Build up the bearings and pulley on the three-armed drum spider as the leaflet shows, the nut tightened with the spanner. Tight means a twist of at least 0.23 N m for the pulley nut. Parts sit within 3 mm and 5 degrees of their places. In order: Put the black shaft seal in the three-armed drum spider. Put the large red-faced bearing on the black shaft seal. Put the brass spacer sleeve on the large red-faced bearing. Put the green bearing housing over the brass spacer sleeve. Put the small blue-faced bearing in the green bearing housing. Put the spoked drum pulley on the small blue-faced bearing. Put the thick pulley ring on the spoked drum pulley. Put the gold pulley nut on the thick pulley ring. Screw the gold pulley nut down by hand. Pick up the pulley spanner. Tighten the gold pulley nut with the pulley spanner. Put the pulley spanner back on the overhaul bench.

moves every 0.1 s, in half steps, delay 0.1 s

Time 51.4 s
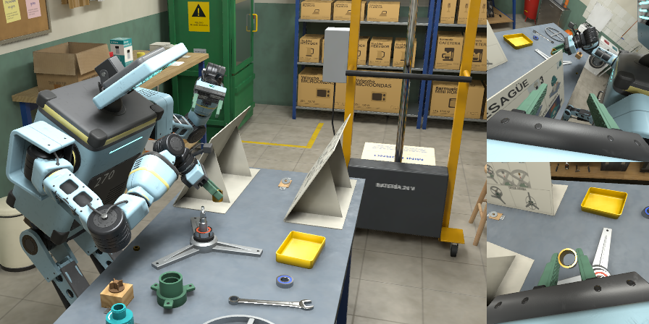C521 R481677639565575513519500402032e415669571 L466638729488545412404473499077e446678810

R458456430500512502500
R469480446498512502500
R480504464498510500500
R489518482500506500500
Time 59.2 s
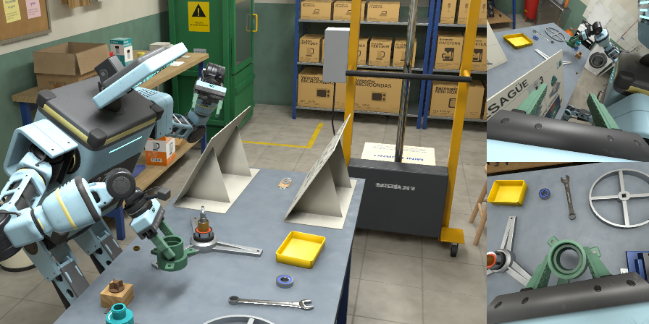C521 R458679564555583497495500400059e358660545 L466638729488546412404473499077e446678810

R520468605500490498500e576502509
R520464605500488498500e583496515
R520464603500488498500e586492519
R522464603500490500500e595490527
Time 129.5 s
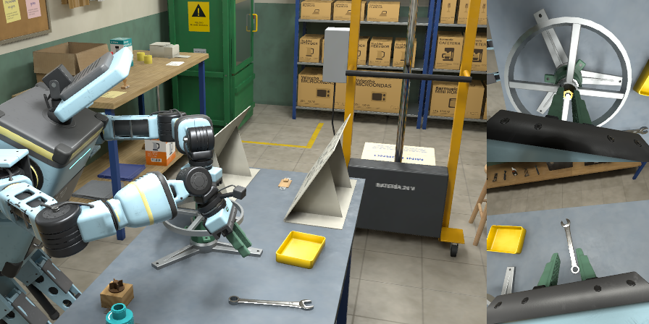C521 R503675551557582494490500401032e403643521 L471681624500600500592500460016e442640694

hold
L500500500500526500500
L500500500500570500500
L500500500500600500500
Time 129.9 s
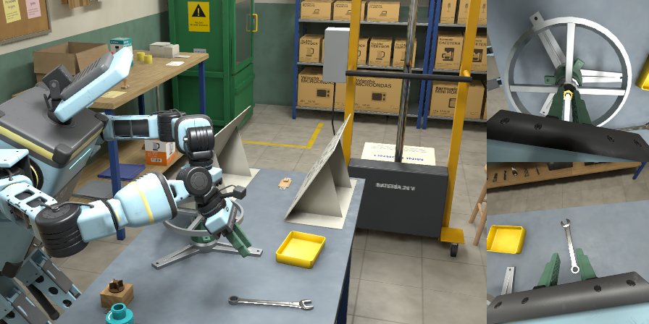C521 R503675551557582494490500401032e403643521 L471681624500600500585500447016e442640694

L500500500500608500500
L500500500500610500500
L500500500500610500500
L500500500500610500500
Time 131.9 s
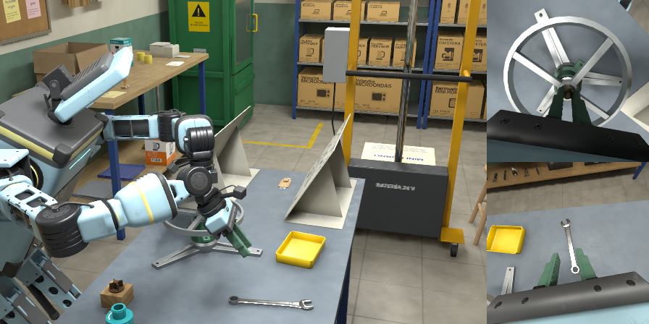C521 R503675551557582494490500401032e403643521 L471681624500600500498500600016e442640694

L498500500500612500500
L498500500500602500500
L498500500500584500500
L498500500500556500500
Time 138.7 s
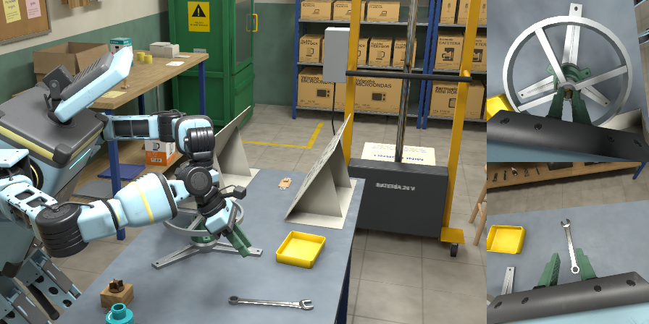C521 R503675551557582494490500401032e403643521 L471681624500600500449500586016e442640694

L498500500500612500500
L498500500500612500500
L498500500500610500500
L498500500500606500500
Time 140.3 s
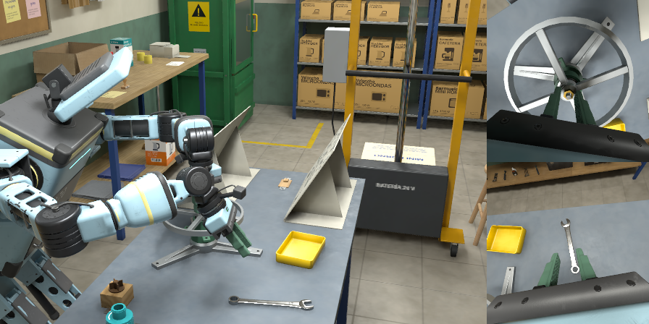C521 R503675551557582494490500401032e403643521 L471682624500600500580500560026e442640694

L500500500500418500500
L500500500500400500500
L500500500500396500500
L500500500500396500500
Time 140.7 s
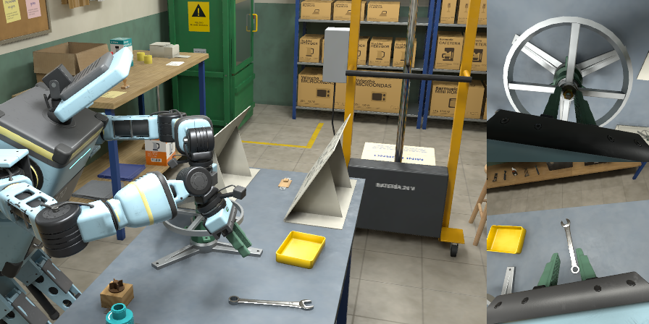C521 R503675551557582494490500401032e403643521 L471682624500600500532500595026e442640694

L500500500500396500500
L500500500500394500500
L500500500500394500500
L500500500500396500500
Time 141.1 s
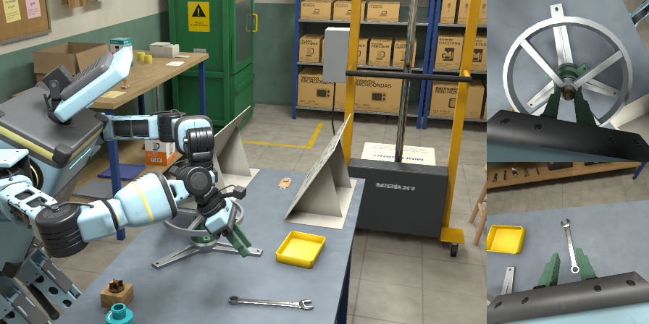C521 R503675551557582494490500401032e403643521 L471682624500600500455500589026e442640694

L500500500500396500500
L500500500498396500500
L500500500498396500500
L500500500500396500500
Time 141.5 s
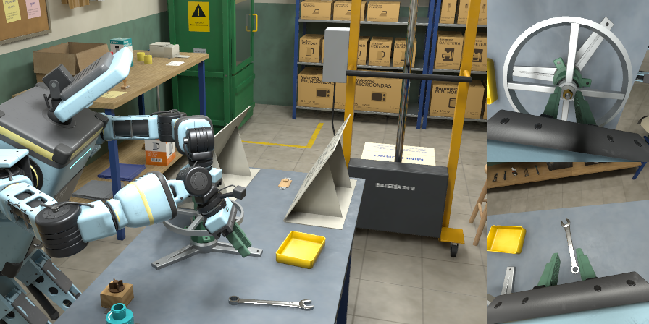C521 R503675551557582494490500401032e403643521 L471682624500600500405500532026e442640694

L500500500500394500500
L500500500500394500500
L500500500500396500500
L500500500500396500500
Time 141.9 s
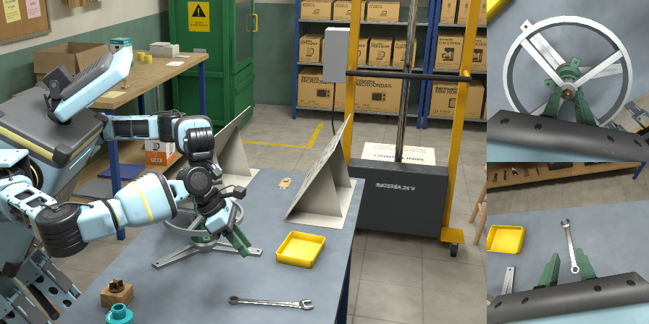C521 R503675551557582494490500401032e403643521 L471682624500600500411500455026e442640694

L500500500500396500500
L500500500500396500500
L500500500500396500500
L500500500500396500500
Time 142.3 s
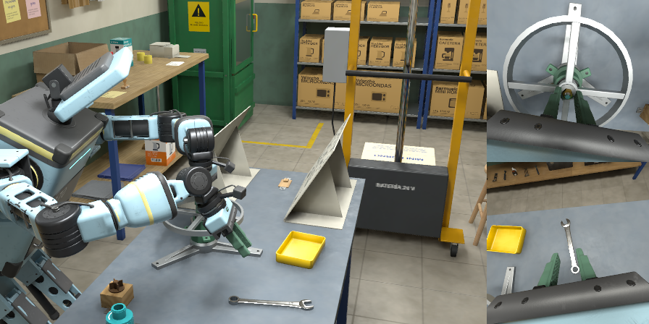C521 R503675551557582494490500401032e403643521 L471682624500600500469500405026e442640694

L500500500500394500500
L500500500500394500500
L500500500500396500500
L500500500500396500500
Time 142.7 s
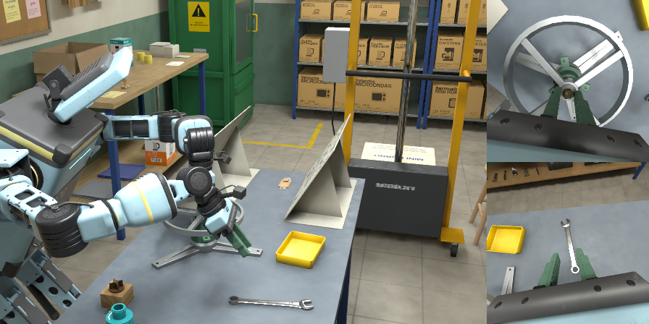C521 R503675551557582494490500401032e403643521 L471682624500600500546500411026e442640694

L500500500500400500500
L500500500500426500500
L500500500500456500500
L500500500500480500500
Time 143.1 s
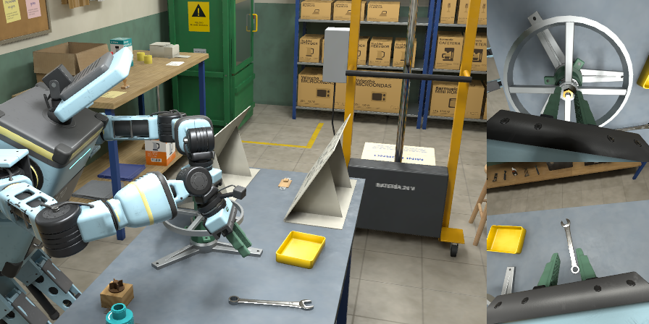C521 R503675551557582494490500401032e403643521 L471682624500600500589500455026e442640694

hold
hold
L500500500500500500474
hold
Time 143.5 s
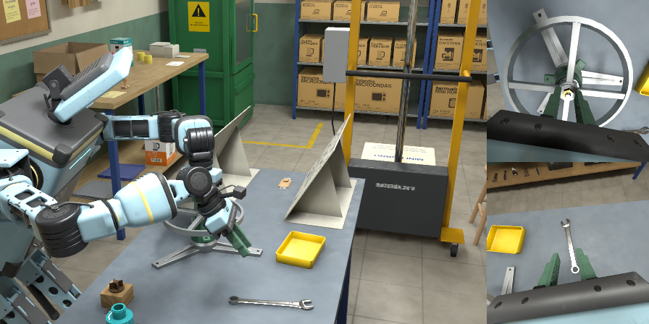C521 R503675551557582494490500401032e403643521 L471682624500600500592500460026e442640694

hold
hold
L500500500500508500500
L500500500500546500500
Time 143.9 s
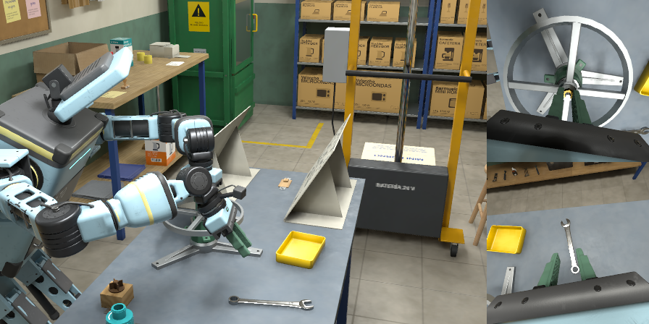C521 R503675551557582494490500401032e403643521 L471682624500600500591500459016e442640694

L500500500500586500500
L500500500500604500500
L500500500500608500500
L500500500500608500500
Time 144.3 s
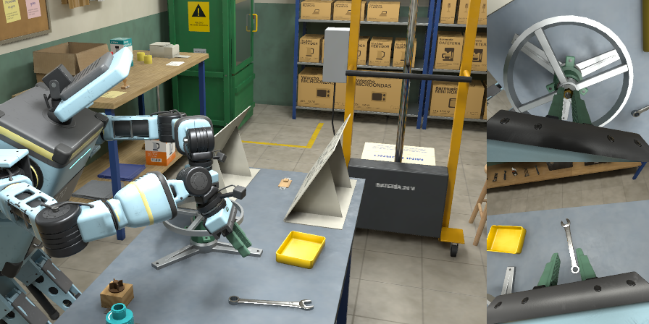C521 R503675551557582494490500401032e403643521 L471682624500600500550500413016e442640694

L500500500500608500500
L500500500500610500500
L500500500500610500500
L500500500500608500500
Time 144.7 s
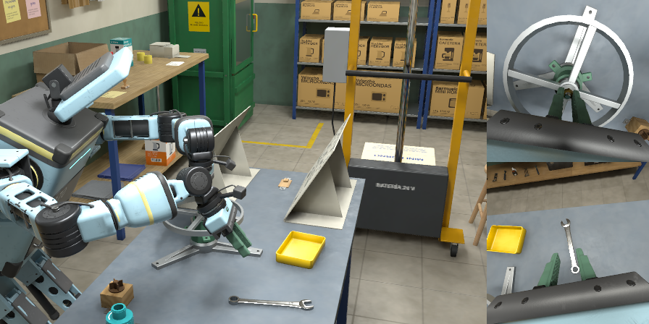C521 R503675551557582494490500401032e403643521 L471682624500600500471500404016e442640694

L500500498500608500500
L500500498500610500500
L500500498500610500500
L500500498500608500500
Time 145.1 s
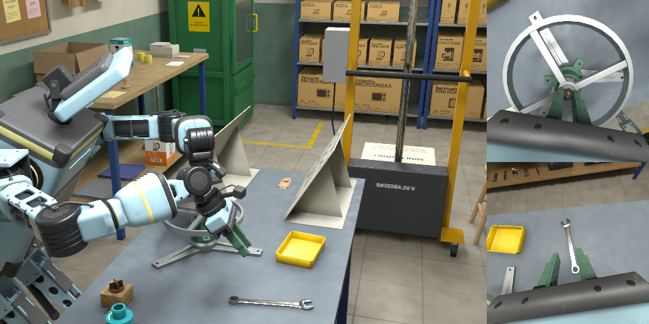C521 R503675551557582494490500401032e403643521 L471682624500600500410500456016e442640694

L500500498500608500500
L500500498500610500500
L498500498500604500500
L498500498500576500500
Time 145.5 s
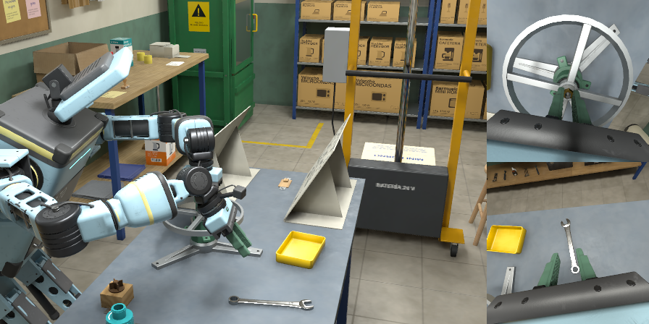C521 R503675551557582494490500401032e403643521 L471682624500600500406500535016e442640694

L498500498500546500500
L498500498500522500500
hold
hold
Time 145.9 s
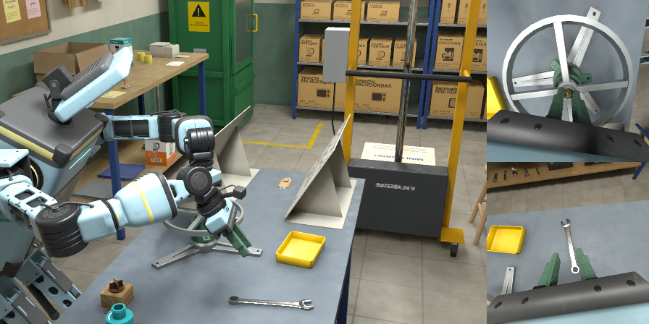C521 R503675551557582494490500401032e403643521 L471682624500600500421500561016e442640694

L500500500500500500518
hold
hold
L502500502
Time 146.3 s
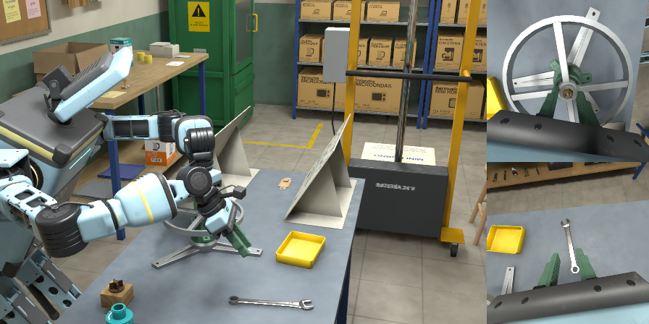C521 R503675551557582494490500401032e403643521 L471682624500600500421500562034e442640694

hold
hold
hold
hold
R518520499498500498500e507502507 L500478500
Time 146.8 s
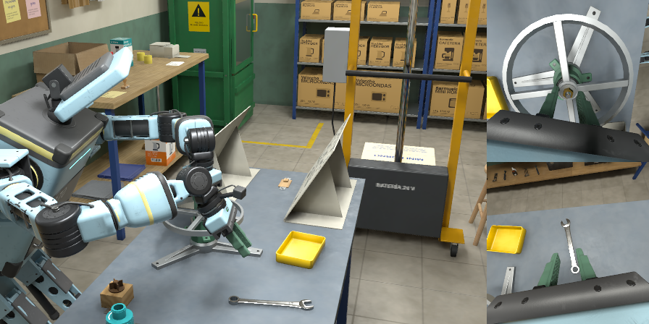C521 R503675551557582494490500401032e403643521 L471682624500600500421500562034e442640694

R539540497499500496500 L498454502498496502500
R560558496499500494500 L491450506491486505500
R568566494499500492500 L481460515486474508500
R566564495500500490500 L467462529484470509500
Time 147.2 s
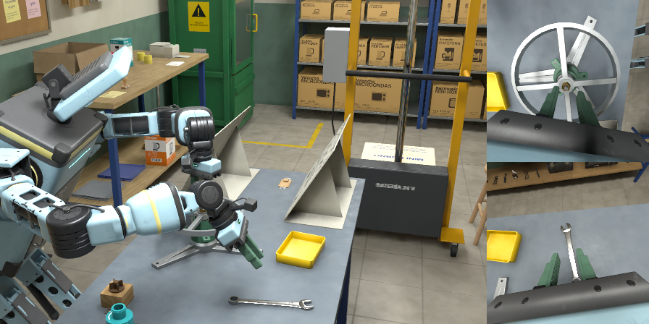C521 R513685550560580494490500401032e407646525 L470673625498600496417500556034e442637696

R556556494499500492500 L457466539484468509500
R535546496499500494500 L452468544482468509500
R516538499 L450468544482468509500
R506528499 L450468544481468507500
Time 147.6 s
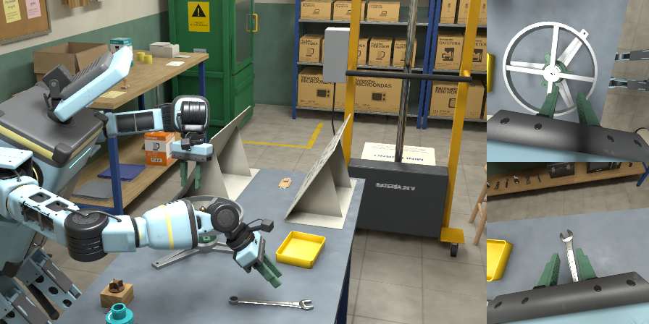C521 R523696549564577494490500400032e413652532 L460666634494598482406501534034e443637711

R502518500 L449470546481468505500
R500508500 L451470546481470505500
R500502500 L454468545481470505500
L454468545481468503500
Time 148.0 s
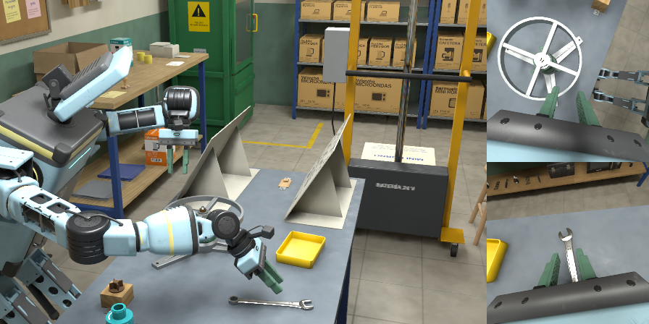C521 R523699549564577493490500401032e414654533 L450659644497594467401501511034e441639729

L454468545482468501500
L453468547480470500500
L455468547480470499500
L457470545484470497500
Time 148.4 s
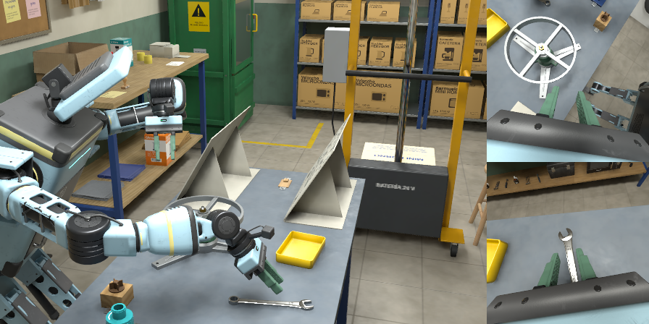C521 R523699549564577493490500401032e414654533 L440652654507588454401500487034e435639745

L461474540486474498500
L468484533488482498500
L475492528492486499500
L482496521494490499500
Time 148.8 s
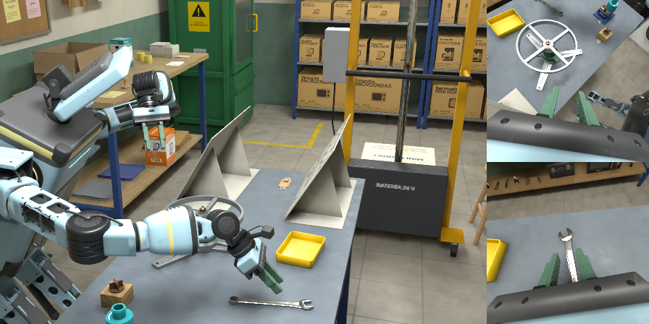C521 R523699549564577493490500401032e414654533 L432647662518583447405501469034e427638758

L487498514
hold
L498500502500500500500
hold
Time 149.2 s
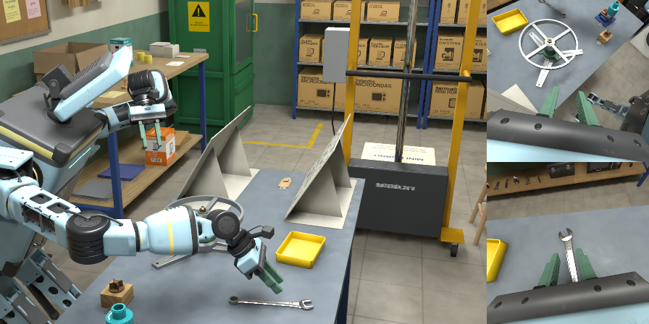C521 R523699549564577493490500401032e414654533 L430647665520582446406500466034e424638762

hold
R500518500
R502534500500498500500
R504538501
